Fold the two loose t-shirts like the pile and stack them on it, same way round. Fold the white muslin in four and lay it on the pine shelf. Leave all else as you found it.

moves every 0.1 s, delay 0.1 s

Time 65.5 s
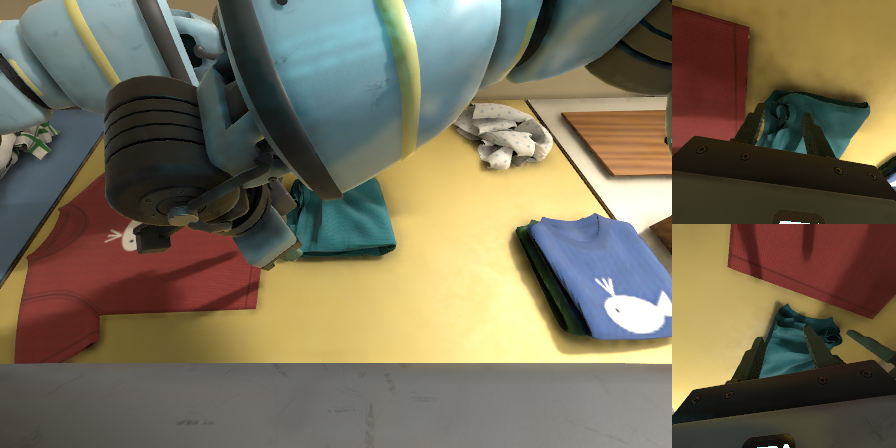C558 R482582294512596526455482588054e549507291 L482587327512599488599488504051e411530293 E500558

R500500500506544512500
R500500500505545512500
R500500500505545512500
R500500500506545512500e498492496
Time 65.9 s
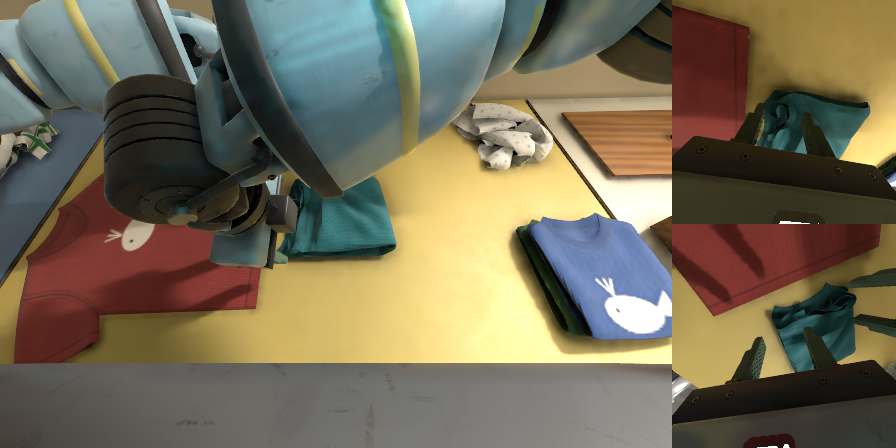C558 R482582294512596525514473595054e548505290 L482587327512599488599488504051e411530294 E500558

R500500500506545512500
R500500500506541511500
R500500500503526507500
hold
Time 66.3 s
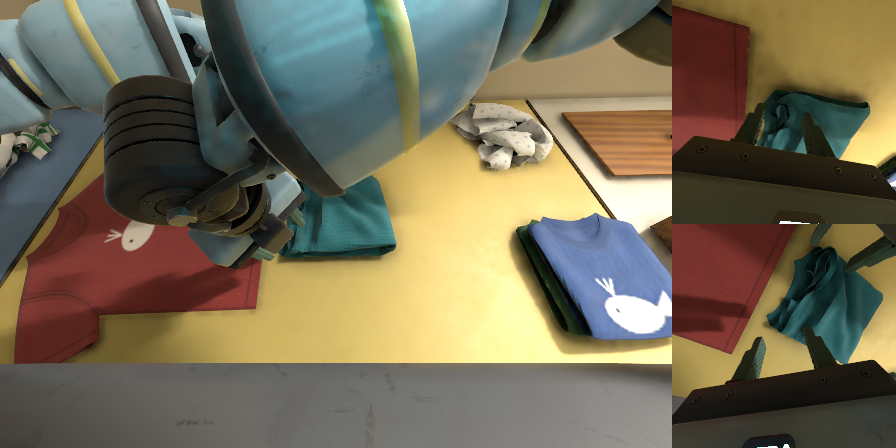C558 R482582294512596526570473566054e547503288 L482587327512599488599488504051e411530293 E500558

hold
hold
R500500500503519505500
R500500500505537510500e502503502
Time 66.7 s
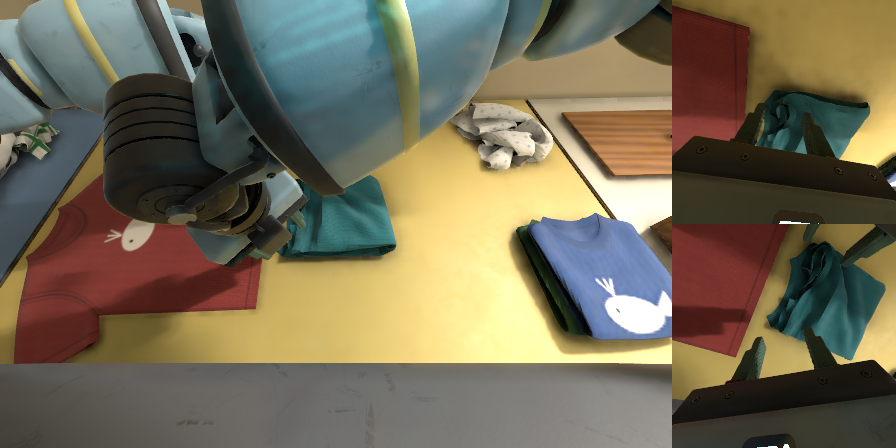C558 R482581294512596526580475555054e547502288 L482587327512599488599488504051e411530293 E500558

R500500500506544512500e503507504
R501501501505542511500
R501505503503526507500
R500509506
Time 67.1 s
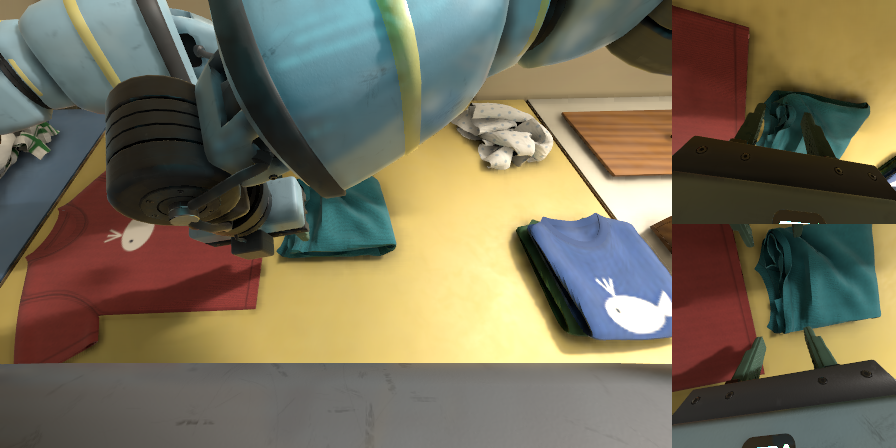C558 R482582294512596526599487503054e548504289 L482587327512599488599488504051e411530293 E500558

R500512507500501500500
R500511507
R500507504500500500500
hold
